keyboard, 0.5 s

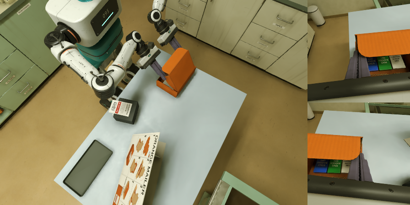R 49 828 464, 61 65 -47, -64 4 -77, 2. L 158 827 617, 63 64 -43, -54 -3 -84, 2. Base. Camera 955, -1 93 35, 100 1 0

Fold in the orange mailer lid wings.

R> d1 z12 L> x2
